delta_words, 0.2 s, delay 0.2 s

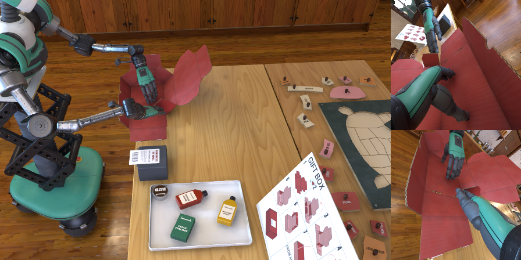R -219 1061 1221, 3 100 6, 39 -7 92, 30, tips 55 104 74, 27 144 97, 4 153 102, -18 144 98, -40 121 88. L -246 1077 1474, 15 99 3, -29 2 96, 96, tips 15 11 122, 21 -106 124, 4 -106 125, -13 -107 122, -28 -105 102. Base. Camera 1892, 0 66 75, 100 1 0

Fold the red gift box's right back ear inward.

R left 20 down 2 away 67 tipnear 3 cw 14 tipleft 2 open 1t500500500i500499499m500500500r500499501l500501498 L down 8 tipaway 0t501496501i500500500m500498500r500500500l499499500 B500500500
